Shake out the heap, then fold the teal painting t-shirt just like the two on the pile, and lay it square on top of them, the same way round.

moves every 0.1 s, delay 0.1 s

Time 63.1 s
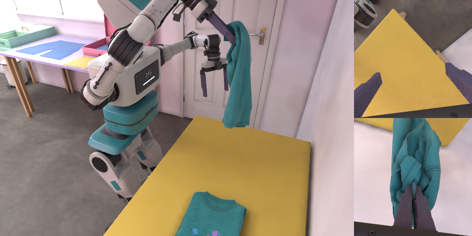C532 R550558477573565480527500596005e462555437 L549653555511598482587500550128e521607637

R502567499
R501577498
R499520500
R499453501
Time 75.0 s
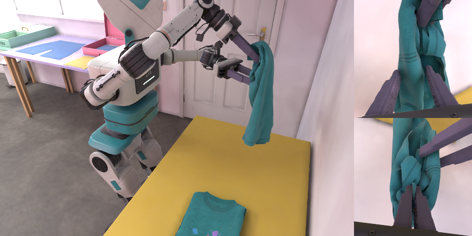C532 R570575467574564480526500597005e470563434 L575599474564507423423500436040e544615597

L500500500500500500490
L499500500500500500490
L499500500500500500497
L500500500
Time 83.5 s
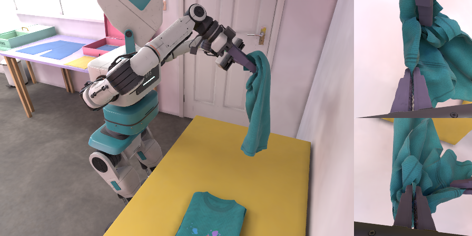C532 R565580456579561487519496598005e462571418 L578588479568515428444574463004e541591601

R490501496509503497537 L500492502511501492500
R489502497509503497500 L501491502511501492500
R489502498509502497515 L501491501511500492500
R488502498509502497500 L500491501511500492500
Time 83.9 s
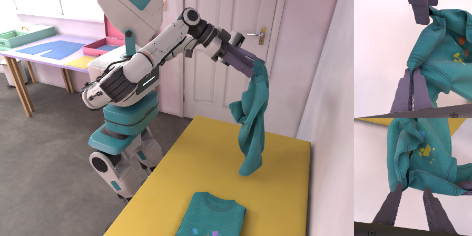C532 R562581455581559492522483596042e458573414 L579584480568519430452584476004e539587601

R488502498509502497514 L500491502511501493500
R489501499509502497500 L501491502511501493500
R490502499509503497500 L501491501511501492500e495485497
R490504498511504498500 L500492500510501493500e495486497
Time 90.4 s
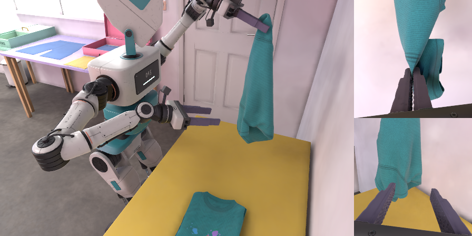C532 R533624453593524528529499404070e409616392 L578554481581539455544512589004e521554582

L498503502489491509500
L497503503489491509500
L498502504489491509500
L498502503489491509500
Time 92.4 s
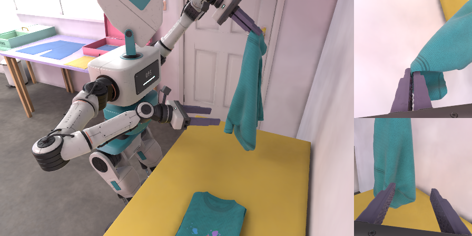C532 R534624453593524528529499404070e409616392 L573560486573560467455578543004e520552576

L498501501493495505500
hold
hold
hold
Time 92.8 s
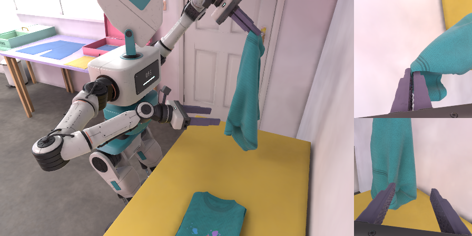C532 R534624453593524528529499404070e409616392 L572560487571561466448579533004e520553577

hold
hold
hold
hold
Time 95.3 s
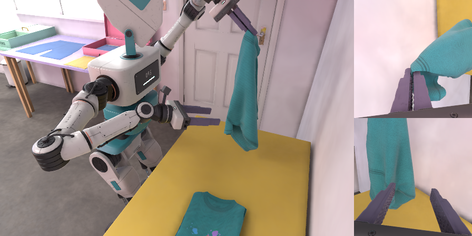C532 R534624453593524528529499404070e409616392 L569561491567569472435573523004e519551575

L493503509497491509500
L493503509497491509500
L492502509497491509500
L492502509497491509500
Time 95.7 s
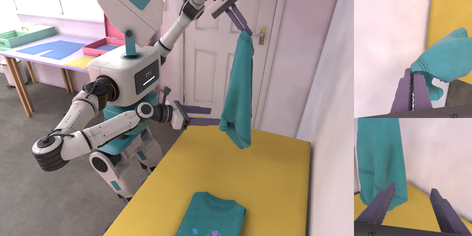C532 R534624453593524528529499404070e409616392 L566563495561576478423563509004e517551573

L492502509497491509500
L493502509497490509500
L492503508497490509500
L492503508497491509500
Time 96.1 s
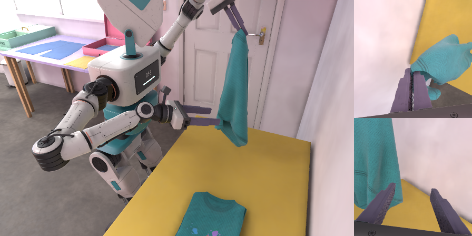C532 R534624453593524528529499404070e409616392 L563563499552583482415552494004e516550571

L492502508497491509500
L492502509497491509500e495496500
L492502508497491509500e493494502
L492501508497491509500e496497501
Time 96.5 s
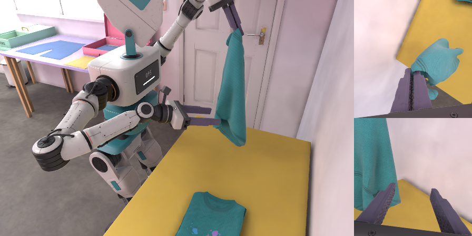C532 R534625453593524528529499404070e409616392 L559565502543589485410539480004e516549571

L492502508497491509500e499499500
L493502508498491509500e497500502
L495501505499495505500
hold
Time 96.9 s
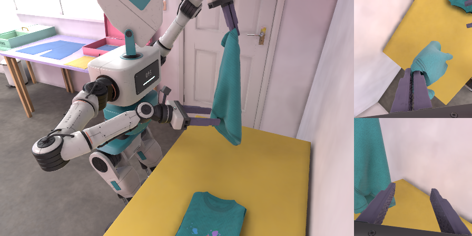C532 R534625453593524528529499404070e409616392 L555566506532594486410526465004e514548571

L500500500500500500500
hold
hold
hold
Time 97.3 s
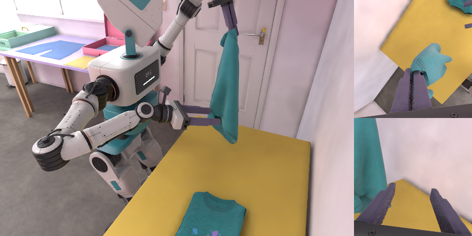C532 R534624453593524528529499404070e409616392 L555566506531594486410525464004e514548572

hold
hold
hold
hold
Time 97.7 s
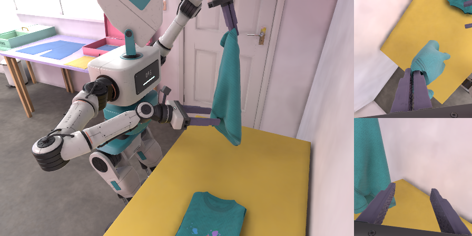C532 R534624453593524528529499404070e409616392 L555566506531594486410525464004e514548572

hold
hold
hold
hold
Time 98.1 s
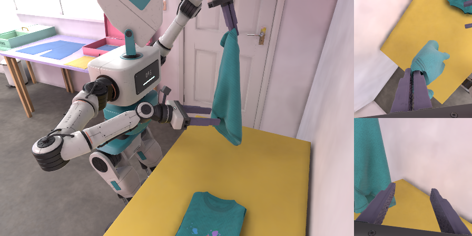C532 R533624453593524528529499404070e409616392 L555566506531594486410525464004e514548572

hold
hold
hold
hold
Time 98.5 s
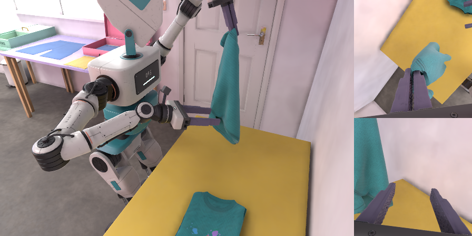C532 R533624453593524528529499404070e409616392 L555566506531594486410525464004e514548572

hold
hold
hold
hold
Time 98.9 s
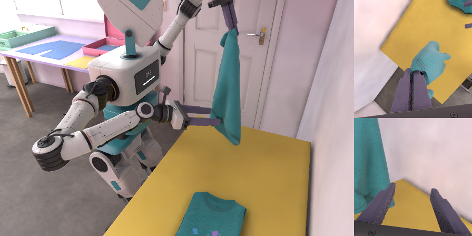C532 R533624453593524528529499404070e409616392 L555566506531594486410525464004e514548572

hold
hold
hold
hold
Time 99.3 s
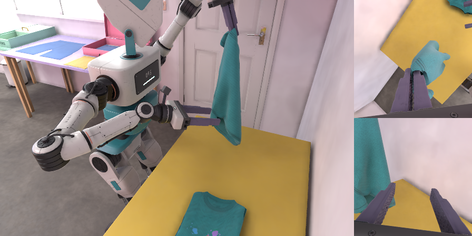C532 R533624453593524528529499404070e409616392 L555566506531594486410525464004e514548572

hold
hold
hold
hold
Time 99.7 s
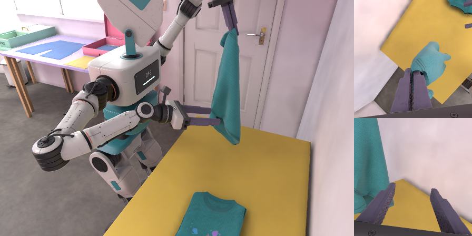C532 R533624453593524528529499404070e409616392 L555566506531594486410525464004e514548572

hold
hold
hold
hold
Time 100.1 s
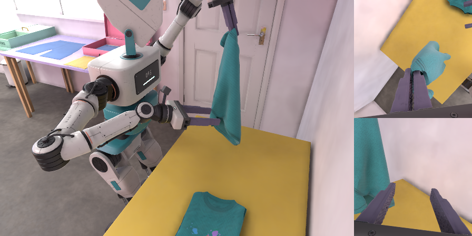C532 R533624453593524528529499404070e409616392 L555566506531594486410525464004e514548572

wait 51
R501502499500503503500 L510499495499503497500
R502504498500506505500 L519498490498506493500
R503504499500507506500 L523498488497507491500
R503504499499507506500 L522498487497507491500
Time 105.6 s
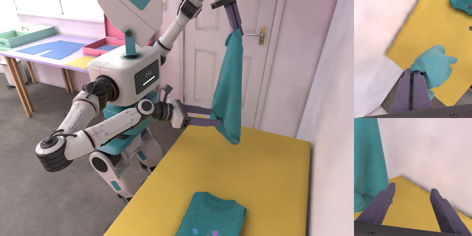C532 R534626453593529523524501403070e411616392 L560565503537591482410530469004e515549571

R503504499499506506500 L520498487498507491500
R503504499500506506500 L519497487498507491500
R503503500500506506500e521495500 L518497487498507491500
R503503501499507506500 L517498488498508491500
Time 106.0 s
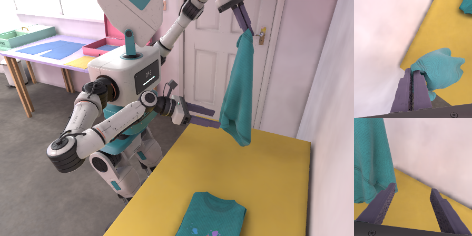C532 R535627452592538514514502401070e420617392 L569564497546585475412541478004e517550572

R502503501499507506500 L515498488498508491500
R502503501499506506500 L514497488497507492500
R502503501499506506500 L512497488497507492500
R502503502499507506500 L511497488498507491500
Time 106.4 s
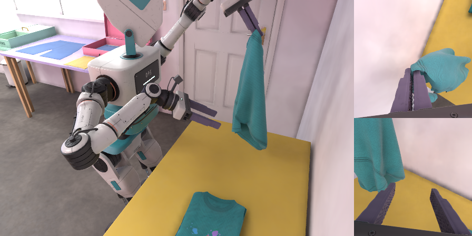C532 R536629453589546504504501400070e430615392 L576563492553578467416552486004e519552574

R502502503500507505500 L510497489498507491500
R502502503500507505500 L508497489498507491500
R501501503500508505500 L506497489498507493500
R501500504500510504500 L504497489498507494500
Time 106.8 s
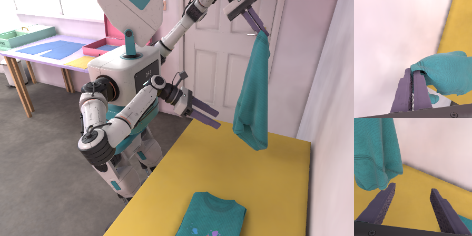C532 R537630454584553494493500400070e442613395 L580562487559569459422563494004e521554577

R502501505501511504500 L503498488499506494500
R503501507501511504500 L503498487499506495500
R503501508501511504500 L502497486499506495500
R503501510501512503500 L502497486499506494500
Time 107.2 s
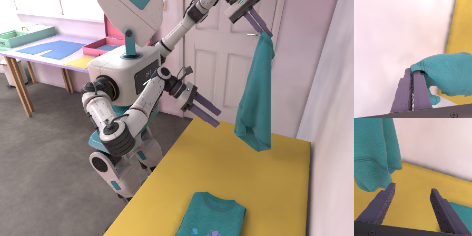C532 R538630457579558481477501403070e456610401 L582561482560564452427569500004e523555577

R503501510501512503500e530484521 L500497485499506494500
R503501510501511504500e524476520 L499498484499506495500
R502501510502511504500e521475521 L498498484499507495500
R503500510502511503500e519476522 L497498485499507494500
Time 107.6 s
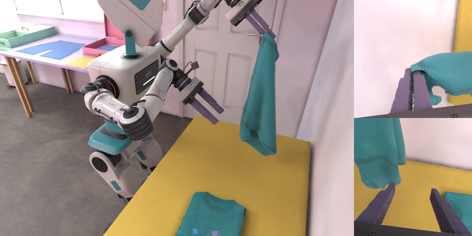C532 R539630461571563469460501408070e469603410 L582560475561558446434575506004e524557576

R503501510501511504500e518478523 L496498487499506494500
R502501509501511504500e515478523 L496498488499506495500
R503500508502510502500e511479521 L495499488500505496500
R504500507501510501500e509480519 L495499489500504498500
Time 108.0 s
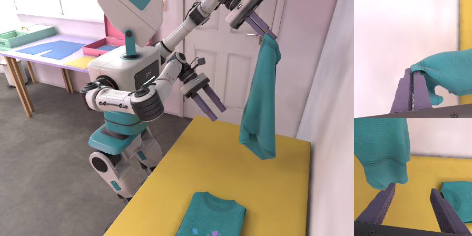C532 R541631465562567459444500417070e477592420 L580560469560553440441580511004e525558575

R505500506501510501500e509482521 L495499489500504498500
R506500506501510501500e507483520 L495500490500504498500
R507500505502510501500e506483520 L495500490500504498500
R507499505502510501500e505483521 L494499489500504498500
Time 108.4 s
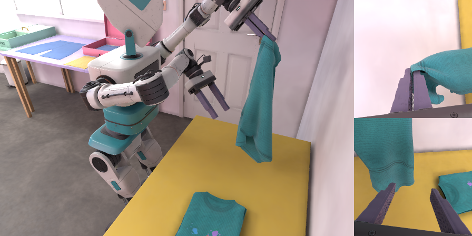C532 R543631468553569451432500427070e480584430 L578560464558551436444581515004e525558573

R508498505501509501500e505484522 L494499489500504498500
R509498504501509501500e504486522 L494500489501504499500
R510498503501510501500e504487522 L495500489501504499500
R510499503501510501500e504489523 L495500489500504498500
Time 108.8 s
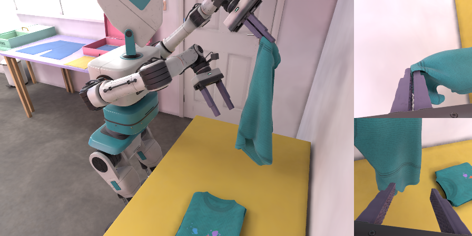C532 R547630470544571444421500438070e482577439 L576559459555551434447582519004e526559571

R510499503501510501500e503490523 L494500490500504498500
R510498502501509501500e502492522 L494500491500504498500
R506498501501505500500e501495513 L497499494
hold
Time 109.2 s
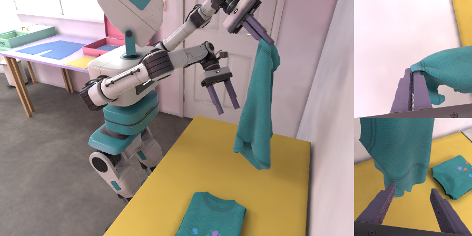C532 R551629471534572440413499451070e484573451 L573559455552549431450584523004e526559568

R500500500
hold
hold
hold
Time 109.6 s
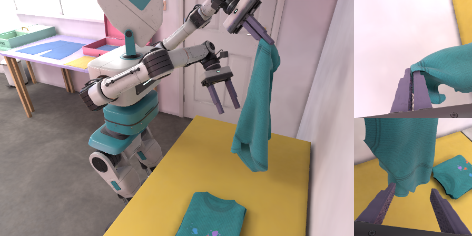C532 R551629471534572440413500450070e484572451 L573559455552549431451584522004e526559568

hold
hold
hold
hold
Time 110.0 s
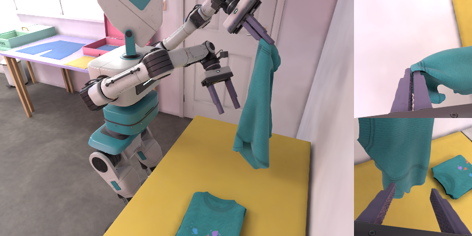C532 R551629471534572440413500450070e484572451 L574559455552549431450584522004e526559568

hold
hold
hold
hold
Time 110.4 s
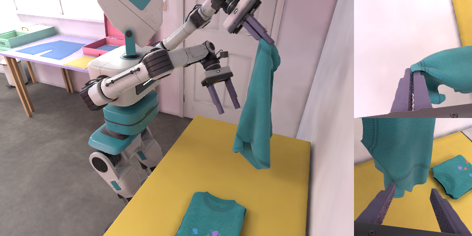C532 R551629471534572440413500450070e484572451 L574559455552549431450584522004e526559568

hold
hold
hold
hold
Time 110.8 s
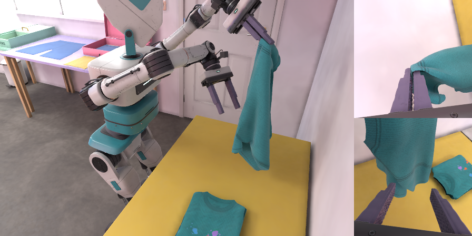C532 R551629471534572440413500450070e484572451 L574559455552549431450584522004e526559568

hold
hold
hold
hold
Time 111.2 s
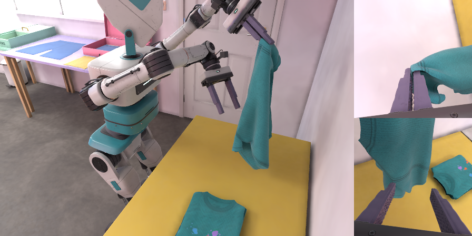C532 R551629471534572440413500450070e484572451 L574559455552549431450584522004e526559568

hold
hold
hold
hold
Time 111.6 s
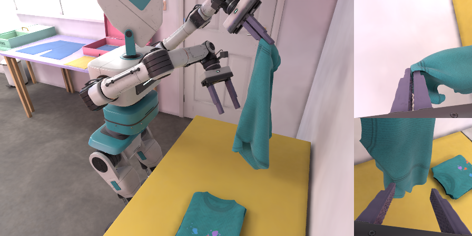C532 R551629471534572440413500450070e484572451 L574559455552549431450584522004e526559568

hold
hold
hold
hold
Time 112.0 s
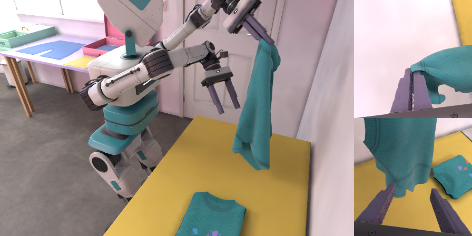C532 R551629471534572440413500450070e484572451 L574559455552549431450584522004e526559568

hold
R502508500500500500493e500498503
R504515500500500500487e500497506
R505516500e502501505 L500500500
R505515499500500500480e504505502
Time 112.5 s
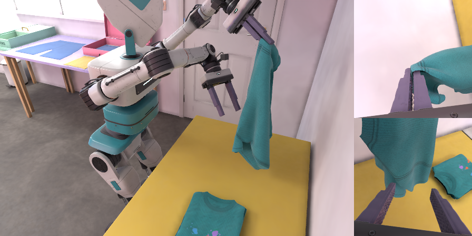C532 R552633471534572440413500450070e484572452 L573559455552549431451584522004e526559568

R505514498
R505513498
R504511497
R504509495
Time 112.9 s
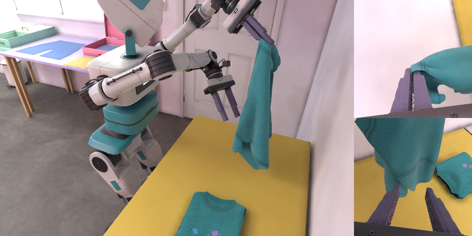C532 R554639470534572440413500450050e486574453 L573559455552549431450584522004e526559568

R504508493
R503507492
R502503495
hold
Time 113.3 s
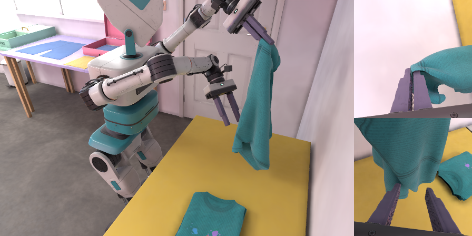C532 R556643467534572440413500450050e487576451 L573559455552549431450584522004e526559568

R500500500
hold
hold
hold
hold
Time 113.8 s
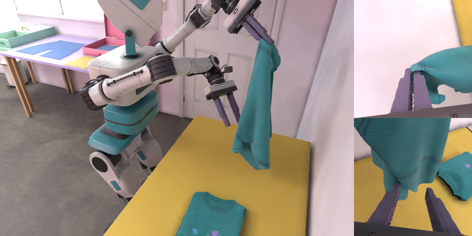C532 R556643467534572440413500450050e487577451 L573559455552549431450584522004e526559568

hold
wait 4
R503505495
R505511491
R506513490
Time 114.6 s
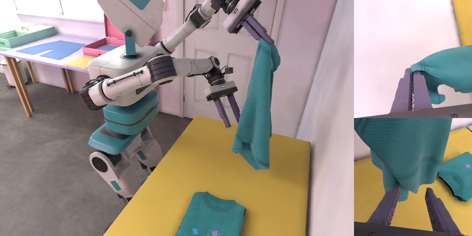C532 R557644465534572440413500450050e487577451 L573559455552549431450584522004e526559568

R505511491
R504508493
R503507494
R502505496
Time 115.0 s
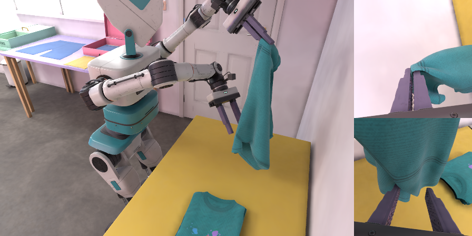C532 R559649462534572440413500450050e487580449 L573559455552549431450584522004e526559568

R501503498
hold
hold
hold
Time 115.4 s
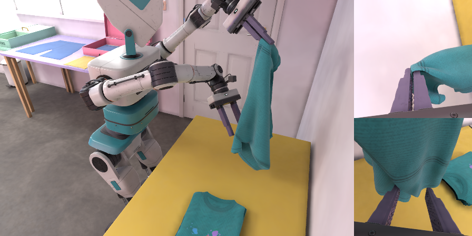C532 R560650461534572440413500450050e488581448 L573559455552549431450584522004e526559568

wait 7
R502500499500500500490
R504501498500500500480
R505502499
R504502499500500500470
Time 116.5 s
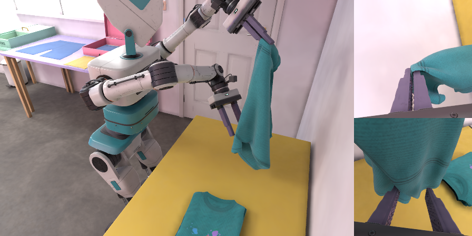C532 R560650460534572440413500450050e488581448 L573559455552549431450584522004e526559568

R503501499
R503501499500500500490
R503501500
hold
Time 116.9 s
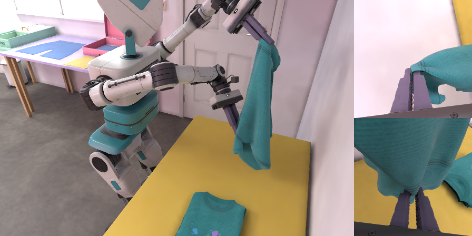C532 R562651460534572440413500450010e488582449 L573559455552549431450584522004e526559568

R501500500
R501500499500500500495
R501500500500500500495
R500500500
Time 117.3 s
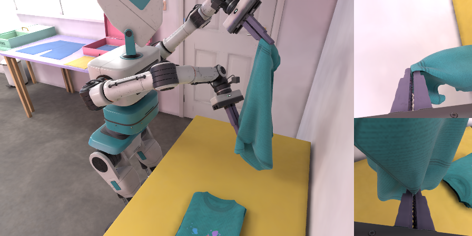C532 R563651460534572440413499450003e489582449 L573559455552549431450584522004e526559568

hold
hold
hold
hold
hold
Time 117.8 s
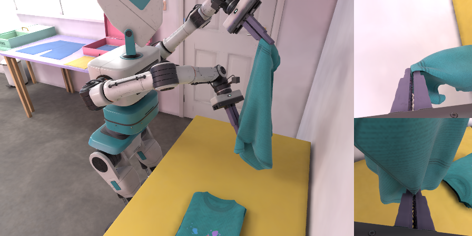C532 R563651460534572440413499450003e489582449 L573559455552549431450584522004e526559568

hold
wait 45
R494495492498493503500 L500501508500497502500
R488490483496486506500 L500503515499494504500
R486488480495484507500 L499503517498494505500
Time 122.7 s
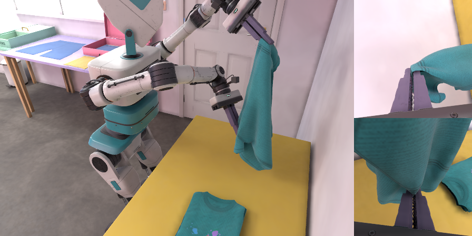C532 R561649457536572441417496444003e487581447 L574560457554550432448583520004e526559569

R487489482495484507500 L500504517499494506500
R489489483494484507500 L501504518499493505500e496495511
R490489483494484507500 L499503517499493505500e495495512
R490488484494484508500 L497503517498493505500
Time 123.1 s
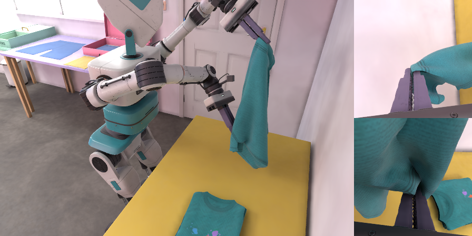C532 R556644449544571445435482426003e479575435 L573561465556553436440579513004e525557575

R492488486495485508500 L498503517498493505500
R493488487495485507500 L498504516499493505500
R493488488495484507500 L497504515499493505500
R494488490494484507500e480492486 L496503515499493505500
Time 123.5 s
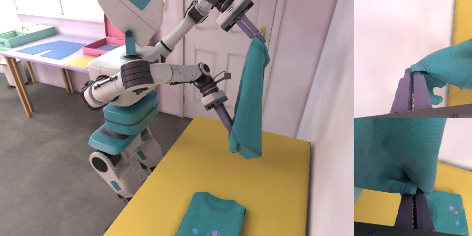C532 R552639443549572450457470415003e470571426 L572563472559556441433574504004e524556580

R496488492494484507500e481492489 L496503515499494506500
R496488493494484508500 L495504515499494506500
R497488495495484508500 L494504514499493505500
R498487497495484507500 L494503513499493505500
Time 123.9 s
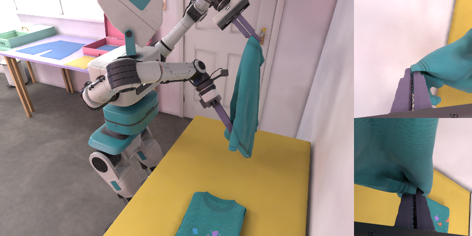C532 R550634440552573456483458411003e462569420 L570565479560559446427569495004e523555583

R499487499494484506500 L493503513498493505500
R501486500492484505500 L493503513498493505500
R503486500491485504500 L492503513498492505500
R505485500490485504500 L491503512497492506500
